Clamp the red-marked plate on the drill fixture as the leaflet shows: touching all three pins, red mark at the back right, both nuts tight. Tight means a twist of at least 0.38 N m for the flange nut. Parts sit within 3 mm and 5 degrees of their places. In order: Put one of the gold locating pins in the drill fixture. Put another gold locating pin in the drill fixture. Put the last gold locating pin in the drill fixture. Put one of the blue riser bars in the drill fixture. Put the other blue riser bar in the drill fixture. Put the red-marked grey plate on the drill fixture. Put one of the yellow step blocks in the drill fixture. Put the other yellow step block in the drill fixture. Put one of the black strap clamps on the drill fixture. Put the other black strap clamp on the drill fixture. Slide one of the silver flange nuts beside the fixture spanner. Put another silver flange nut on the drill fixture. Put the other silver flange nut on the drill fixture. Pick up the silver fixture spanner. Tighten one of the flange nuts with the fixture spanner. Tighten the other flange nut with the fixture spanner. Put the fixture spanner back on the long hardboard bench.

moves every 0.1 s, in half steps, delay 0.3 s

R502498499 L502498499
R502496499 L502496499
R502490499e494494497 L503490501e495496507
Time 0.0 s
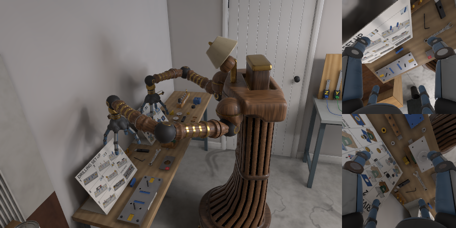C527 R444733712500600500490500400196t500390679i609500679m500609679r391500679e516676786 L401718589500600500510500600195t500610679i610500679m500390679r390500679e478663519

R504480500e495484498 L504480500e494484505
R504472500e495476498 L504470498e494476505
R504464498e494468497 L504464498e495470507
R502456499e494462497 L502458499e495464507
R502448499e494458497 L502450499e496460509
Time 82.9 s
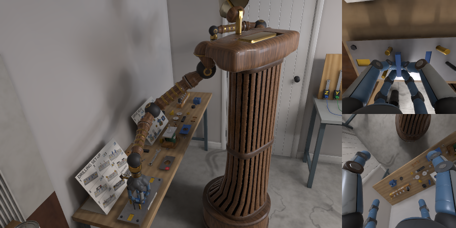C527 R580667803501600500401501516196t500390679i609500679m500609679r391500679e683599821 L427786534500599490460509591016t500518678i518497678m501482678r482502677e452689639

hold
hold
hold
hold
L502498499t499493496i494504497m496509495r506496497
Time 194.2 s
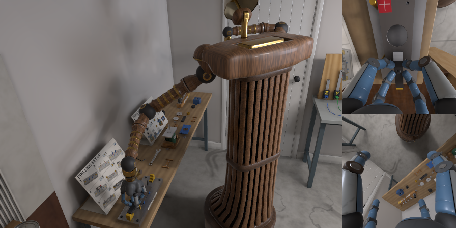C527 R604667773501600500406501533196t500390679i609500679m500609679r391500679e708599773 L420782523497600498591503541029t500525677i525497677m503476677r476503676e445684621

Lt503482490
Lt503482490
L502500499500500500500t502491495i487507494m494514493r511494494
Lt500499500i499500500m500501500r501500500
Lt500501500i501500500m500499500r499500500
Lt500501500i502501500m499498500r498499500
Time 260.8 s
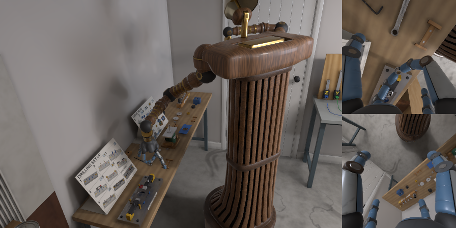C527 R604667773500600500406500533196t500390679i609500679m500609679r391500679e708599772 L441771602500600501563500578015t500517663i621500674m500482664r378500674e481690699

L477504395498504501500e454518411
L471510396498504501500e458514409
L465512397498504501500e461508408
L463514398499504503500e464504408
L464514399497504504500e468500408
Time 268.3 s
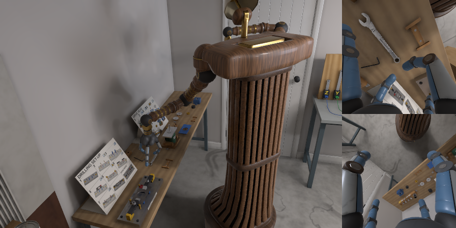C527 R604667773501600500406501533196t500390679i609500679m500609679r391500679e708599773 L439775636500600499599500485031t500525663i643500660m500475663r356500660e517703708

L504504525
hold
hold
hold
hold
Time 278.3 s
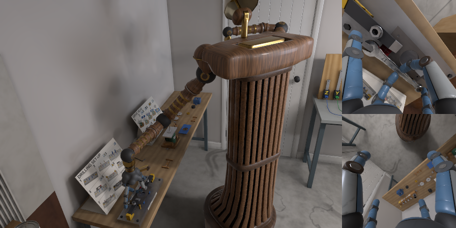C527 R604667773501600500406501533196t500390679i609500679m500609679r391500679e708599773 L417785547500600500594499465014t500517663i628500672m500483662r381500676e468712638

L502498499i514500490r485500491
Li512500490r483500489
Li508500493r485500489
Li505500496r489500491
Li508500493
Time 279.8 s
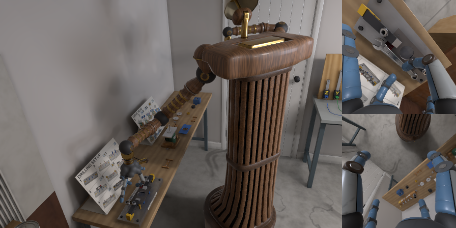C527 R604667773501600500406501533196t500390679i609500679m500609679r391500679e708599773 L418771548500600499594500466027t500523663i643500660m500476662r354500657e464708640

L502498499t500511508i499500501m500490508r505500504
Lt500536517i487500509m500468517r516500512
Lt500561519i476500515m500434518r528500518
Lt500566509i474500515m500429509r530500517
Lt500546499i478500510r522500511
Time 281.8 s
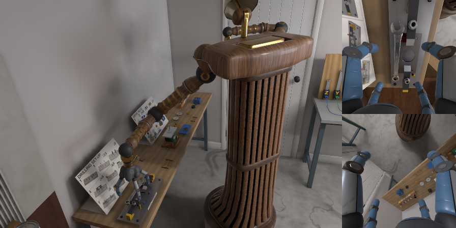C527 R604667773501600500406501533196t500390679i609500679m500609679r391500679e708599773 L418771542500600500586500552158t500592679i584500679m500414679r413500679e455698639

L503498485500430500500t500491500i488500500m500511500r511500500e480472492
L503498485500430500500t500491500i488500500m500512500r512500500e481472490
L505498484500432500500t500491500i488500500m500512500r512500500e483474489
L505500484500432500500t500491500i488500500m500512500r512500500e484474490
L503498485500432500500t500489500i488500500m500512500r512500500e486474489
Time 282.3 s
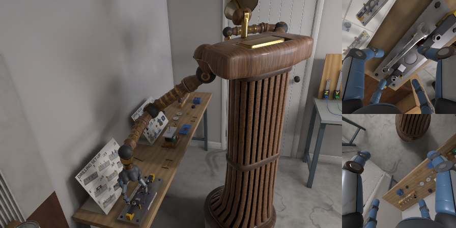C527 R604667773501600500406501533196t500390679i609500679m500609679r391500679e708599773 L418772538500600500534500594129t500578679i567500679m500430679r430500679e449690636

L503500485500432500500t500488500i488500500m500513500r513500500e486476487
L502498483500430500500t500488500i488500500m500513500r513500500e486476487
L505500484500430500500t500487500i488500500m500513500r513500500e487478489
L503498485498432501500t500487500i488500500m500513500r513500500e487478489
L503500485499432498500t500487500i488500500m500513500r513500500e489478488
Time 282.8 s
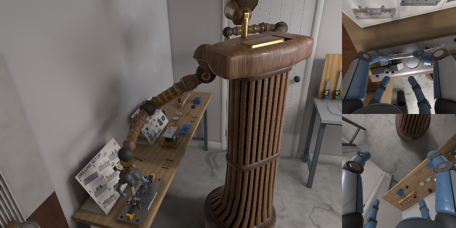C527 R604667773500600500406500533196t500390679i609500679m500609679r391500679e708599773 L419772533500600501468499595094t500562679i549500679m500448679r448500679e444682632

L502498483500432500500t500487500i488500500m500513500r514500500e490478485
L504498482500430500500t500487499i487500499m500514499r514500499e492480484
L503498485500430500500t500487499i488500499m500513499r513500499e493482486
L503500485498432501500t500487499i494500499m500507499r507500499e493482486
L503500485498432501500t500488500i496500500m500505500r505500500
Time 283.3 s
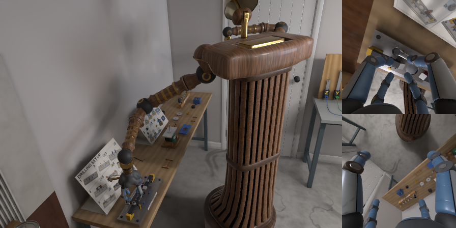C527 R604667773501600500406501533196t500390679i609500679m500609679r391500679e708599773 L419772529500600501412500547050t500539679i529500679m500469680r470500680e440675625

L503498485500430500500t500497500i499500500m500502499r502500499
L505498484500430500500t500499498i493500497m500508497r508500497
L505500484500432500500t500498500i499500500m500501500r501500500e494482483
L503500485500434500500e494482483
L502498486500442500500e496486488
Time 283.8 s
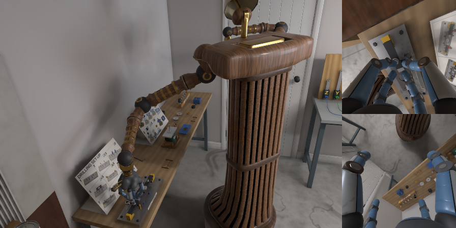C527 R604667773501600500406501533196t500390679i609500679m500609679r391500679e708599773 L419773524500600500402500481028t500527678i521500678m500479678r479500678e439671621

L503498489500452500500t500501500i500500501m500501500r500499500e497490490
L503498494500472500500t500497499i495500498m500505498r505500498
Lt500498500i500500501m500499500r499500500
Lt500498499i498500499m500502499r502500499
Lt500496498i495500497m500505497r505500497
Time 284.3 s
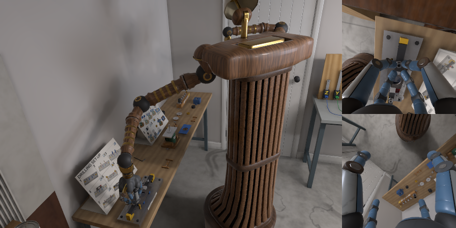C527 R604667773501600500406501533196t500390679i609500679m500609679r391500679e708599773 L420773521500600501422500438025t500524679i521500679m500480678r479500679e438667617

Lt500499501i502500501m500498501r498500501
L501504497
L501512497500498500500i505500502
L504516498500488500500
L504514498498474501500
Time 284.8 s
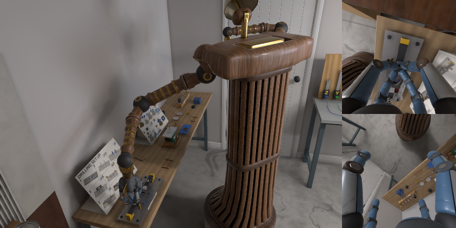C527 R604667773501600500406501533196t500390679i609500679m500609679r391500679e708599773 L420773521500600500422500437018t500520678i518500678m500482677r482500677e438667616

L504508498498452501500
L503502501500436500500e495486496
L503498501501456502500
L502496499500484500500
hold
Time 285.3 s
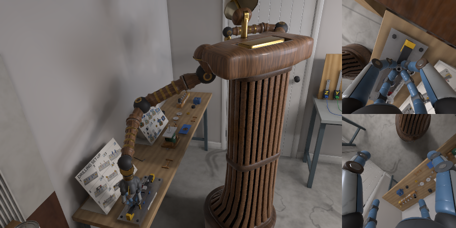C527 R604667773501600500406501533196t500390679i609500679m500609679r391500679e708599773 L420777521500600500449500414022t500521679i522500679m500479679r479500679e438667615

L502498499500502500500
hold
hold
hold
hold
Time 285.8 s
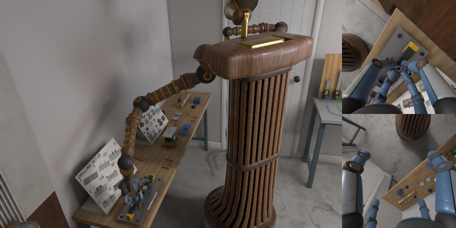C527 R604667773501600500406501533196t500390679i609500679m500609679r391500679e708599773 L420777521500600500455500411022t500521679i522500679m500479679r479500679e438667615

L504498500
hold
L504500498
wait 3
Lt500495500i495500500m500505500r505500500
L503502501
Li495500500
L502500499500506500500t500497498i496500497m500505497r505500497
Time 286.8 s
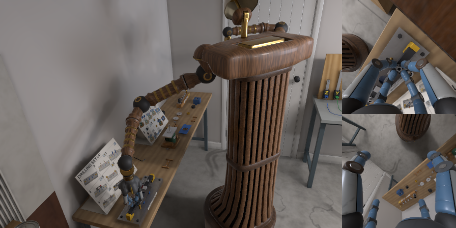C527 R604667773501600500406501533196t500390679i609500679m500609679r391500679e708599773 L420777521500600500454500411022t500521679i521500679m500479679r479500679e438667615

L504500498500540500500t500498499i499500500m500503499r503500499e513536511
L504500498500576500500
L502500499500592500500t500498499i500500501m500503499r503499499
L502500499501594502500t500495497i495500497m500507496r508499496
L504500500501596502500t500493496i493500495m500509495r510498494e510524506
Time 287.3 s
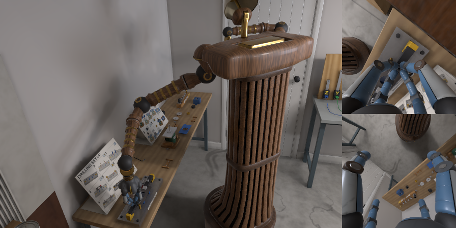C527 R604667773501600500406501533196t500390679i609500679m500609679r391500679e708599773 L420777521500600500436500423015t500517679i516500678m500482679r482501679e440672617

L504500500500598500500t500495497i494501496m501507496r509498495
L504498498500598500500t500494497i493501496m501507496r509497495
L504500498500598500500t500493496i491501496m501510495r511497494e513524503
L505500497500598500500t500492496i490501495m500511494r512496493
L505498497501598502500t500491496r513496493
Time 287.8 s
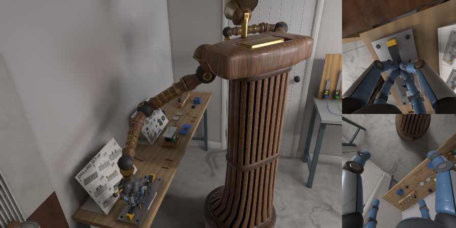C527 R604667773501600500406501533196t500390679i609500679m500609679r391500679e708599773 L419777521500600500400500504013t500516678i516499678m500484678r483502678e443680618

L505500497503598501500i490502495e516528501
L505500497500598500500t500492496i491502495m500510495r511496494
L505500497500598500500t500493496i492502496m499508496r509497495
L505500497500598500500t500494496i493502496m499507496r508497496e518528500
L505502497500600500500t500495497i496502498m499504498r505497498
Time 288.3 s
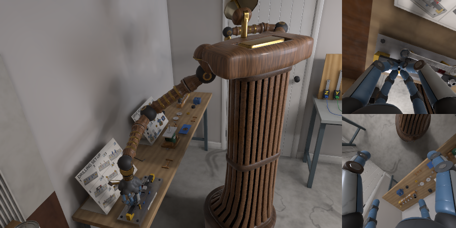C527 R604667773501600500406501533196t500390679i609500679m500609679r391500679e708599773 L419777521500600500445500584011t500516679i515500678m501485678r484501678e447688619

L505502497500600500500
L504502498500598500500i494502497r504497498e522530495
L503502496500598500500m498504498
L504502495501600502500
L505502497501602502500e525532492
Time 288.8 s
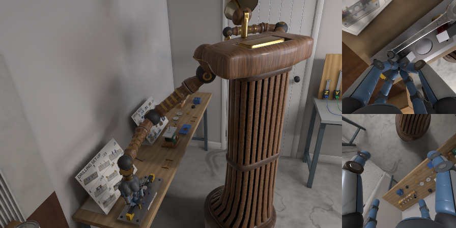C527 R604667773501600500406501533196t500390679i609500679m500609679r391500679e708599773 L420777521501600500528500596011t500515678i516500678m501485678r485501678e452695619

L504502498500604500500
L504502498500604500500
L503502496500604500500e528528488
L503502496500604500500
L504502498501602502500
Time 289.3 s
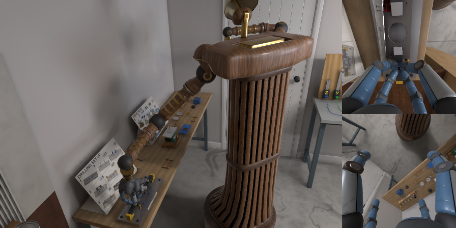C527 R604667773501600500406501533196t500390679i609500679m500609679r391500679e708599773 L420777521500600499598500521011t500515678i516500678m501485678r485500678e461705616

L504504498501602502500t501497499i493501496m499505498r504499498e529526487
L503504496500604500500
L504504498500604500500t501499499m500506497
L504504498501604502500t501499499i496500498e528522485
L504504498501602502500
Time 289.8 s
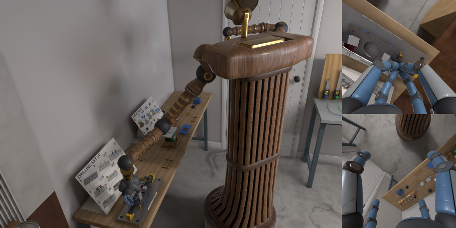C527 R604667773500600500406501533196t500390679i609500679m500609679r391500679e708599773 L420777521500600499571500430009t500513677i515501677m500484678r486500677e469712612

L504506498500574500500m502505498
L504506498500534500500t500499499i498500499m502503498
Lm501504498r504500498
Lt500498499i496499498m501505497r505500497
Lt500497499i495499498m501506497r506500497
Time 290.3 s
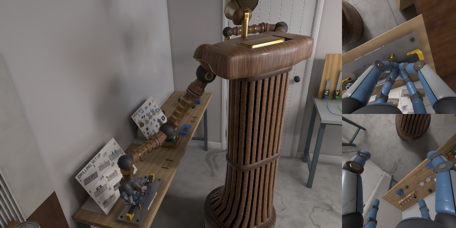C527 R604667773500600500406501533196t500390679i609500679m500609679r391500679e708599773 L419777521500600499496499400006t500513677i513501676m499486677r487500677e474716609

Lt500498500i497499499m501504498r504500498
L505504497t500503501i502500500m501499500r498500500
L505502497500492500500t500508502i507500502m501493502r493500502
L504502498500480500500t500509502i509500503m501492503r492500503
L502500499500454500500m501491503r491500503
L502500499500420500500m500493502r493500502e475484517
L502498499500400500500m500498500r498500500
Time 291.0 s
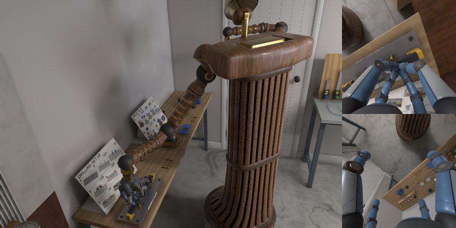C527 R604667773501600500406501533196t500390679i609500679m500609679r391500679e708599773 L420777521500600500499500400012t500517678i516500677m500485677r485500676e474716609

L500496500500398500500
L504496498500398500500e469476518
L502498499500396500500m500501500r501500500
L503498501500396500500
L502498499499398498500
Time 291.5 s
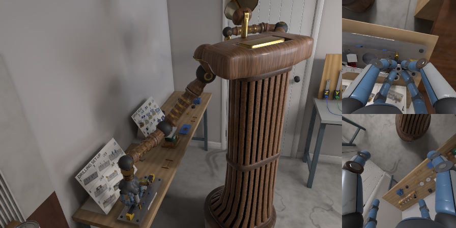C527 R604667773501600500406501533196t500390679i609500679m500609679r391500679e708599773 L420777521500600500566500424024t500521679i521500679m500478679r478500679e469712612

L502498499502398499500e468466512
L502498499502398499500
L502498499499400498500
L502498499499402498500e472470512
L502496499500402500500
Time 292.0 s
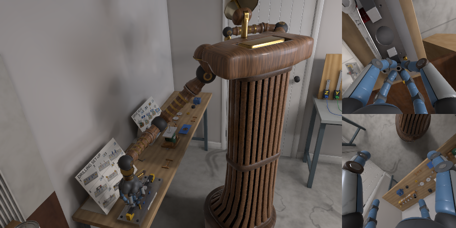C527 R604667773501600500406501533196t500390679i609500679m500609679r391500679e708599773 L420777521500600500597500525023t500521679i521500679m500478679r478500679e459702617

L502496499500402500500
L502498499500402500500e476468506
L502498499500402500500
L502498499500400500500
L504498498499400498500e479468504
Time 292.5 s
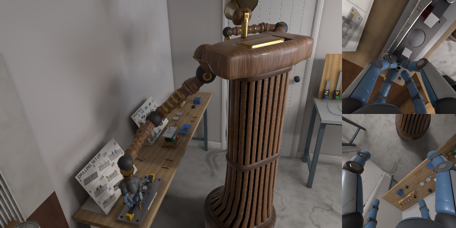C527 R604667773501600500406501533196t500390679i609500679m500609679r391500679e708599773 L420777521500600500544500590023t500521679i521500679m500478679r478500679e453696618

L504498498499402498500
L502496499500402500500
L502498499500402500500e482470500
L503498501500404500500
L503498501500406500500
